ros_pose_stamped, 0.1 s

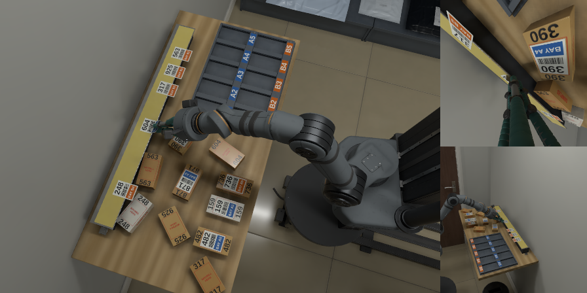R 760 -38 14, 73 -15 -66, -65 13 -75, 5. Camera 516 374 1028, 3 -34 -94, -99 -10 0
pose: {position: {x: 0.7600, y: -0.0380, z: 0.0142}, orientation: {x: -0.578, y: 0.705, z: -0.318, w: 0.258}}
gripper: {position: 0.0050}

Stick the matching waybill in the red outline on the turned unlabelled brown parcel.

pose: {position: {x: 0.7589, y: -0.0375, z: 0.0142}, orientation: {x: -0.578, y: 0.706, z: -0.317, w: 0.258}}
gripper: {position: 0.0000}
